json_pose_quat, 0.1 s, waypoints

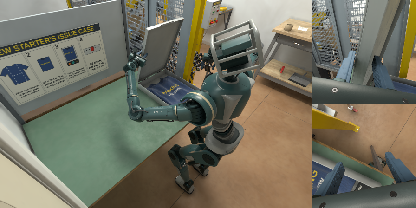R 335 -358 189, 9 -11 -99, -77 -64 0, 77. L 616 83 353, 42 -91 -2, -87 -40 -29, 33. Base. Camera -211 757 907, 51 -50 -70, -69 -73 2
{"right": {"position": [0.335, -0.358, 0.189], "rotation": [0.031, 0.903, -0.423, 0.064], "gripper": 0.077}, "left": {"position": [0.616, 0.083, 0.353], "rotation": [0.285, 0.539, -0.467, 0.641], "gripper": 0.033}, "base": [0.000, 0.000, 0.000]}

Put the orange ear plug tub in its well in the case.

{"right": {"rotation": [0.031, 0.904, -0.421, 0.064]}, "left": {"position": [0.597, 0.082, 0.350], "rotation": [0.284, 0.537, -0.468, 0.641]}}
